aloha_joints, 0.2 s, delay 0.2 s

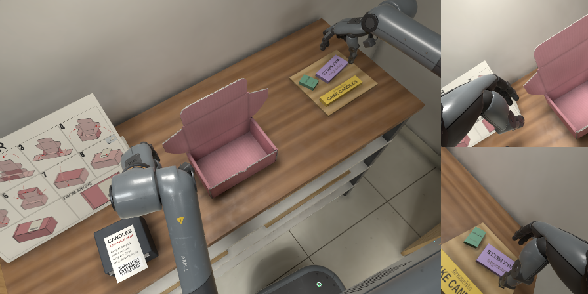R joints 35 47 -28 64 65 -49 -15, 690 -397 93, 0 0 -100, 95 33 0, 80, tips 17 -2 124, 28 95 125, 6 95 125, -13 40 67. L joints -1 13 -5 128 9 -84 21, 516 247 199, 8 -14 -99, -99 -9 -7, 33, tips 17 -22 123, 26 -71 124, 6 -72 124, -13 -40 67. Torso joints 762. Base. Camera 158 201 858, 46 -15 -88, -43 -90 -7
[-0.015, 0.231, -0.090, 2.237, 0.164, -1.459, 0.360, 0.34, 0.017, -0.022, 0.123, 0.026, -0.071, 0.124, 0.006, -0.072, 0.124, -0.013, -0.040, 0.067, 0.604, 0.823, -0.488, 1.119, 1.133, -0.862, -0.263, 0.83, 0.017, -0.002, 0.124, 0.028, 0.095, 0.125, 0.006, 0.095, 0.125, -0.013, 0.040, 0.067, 0.762, 0.000, 0.000, 0.000]

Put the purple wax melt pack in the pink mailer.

[-0.014, 0.231, -0.090, 2.236, 0.164, -1.459, 0.360, 0.34, 0.017, -0.023, 0.123, 0.026, -0.071, 0.124, 0.006, -0.072, 0.124, -0.013, -0.040, 0.067, 0.608, 0.804, -0.494, 1.082, 1.137, -0.843, -0.287, 0.83, 0.017, -0.002, 0.124, 0.028, 0.095, 0.125, 0.006, 0.094, 0.125, -0.013, 0.040, 0.067, 0.762, 0.000, 0.000, 0.000]
